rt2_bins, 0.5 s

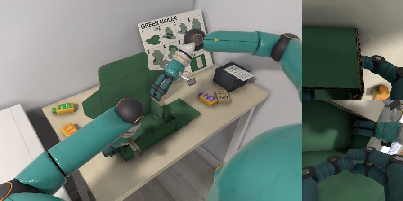R 500 -72 148, -1 70 -71, -41 64 65, 0, tips 0 -4 127, 12 1 129, -12 1 129. L 485 85 15, 30 3 -95, 1 100 3, 8, tips 0 13 128, 12 -13 131, -12 -12 131. Base. Camera 62 297 617, 60 -49 -64, -62 -78 2

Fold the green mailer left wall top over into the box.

0 138 172 127 140 151 104 255 128 128 128 128 128 128 128 128 128 128 128 128 128 128 128 255 128 127 128 128 130 127 128 130 127 128 128 128
